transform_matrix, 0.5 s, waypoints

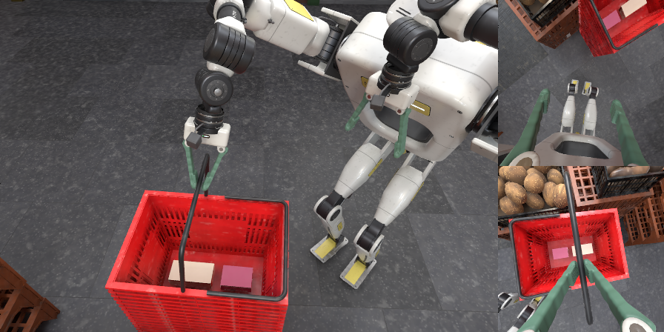R 726 -179 1063, 33 8 -94, 65 -74 16, 9. L 351 55 1137, 0 0 -100, 0 -100 0, 124. Camera 1000 290 1669, -48 -51 -72, -73 68 0
right matrix: 0.682 0.654 0.328 0.726 0.668 -0.739 0.084 -0.179 0.298 0.162 -0.941 1.063; gripper: 0.009
left matrix: 1.000 0.001 0.002 0.351 0.001 -1.000 -0.001 0.055 0.002 0.001 -1.000 1.137; gripper: 0.124

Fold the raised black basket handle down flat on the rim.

right matrix: 0.682 0.656 0.324 0.749 0.670 -0.738 0.082 -0.207 0.293 0.161 -0.942 1.063; gripper: 0.010
left matrix: 1.000 0.000 0.000 0.351 0.000 -1.000 0.000 0.055 0.000 0.000 -1.000 1.137
